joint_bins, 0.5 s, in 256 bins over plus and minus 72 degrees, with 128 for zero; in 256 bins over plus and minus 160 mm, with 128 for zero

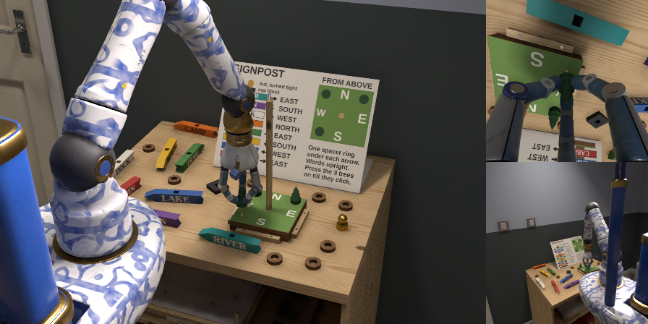R joints 10 36 -13 119 16 27 -111, 426 -149 847, -1 -1 -100, 26 97 -1, 14, tips 0 -16 146, 13 7 146, -13 7 146. Torso joints 559. Base. Camera -708 -616 1666, 80 32 -51, 37 -93 -2

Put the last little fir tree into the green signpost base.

132 134 131 127 131 124 124 0 128 128 128 128 128 128 128 128 128 128 128 128 128
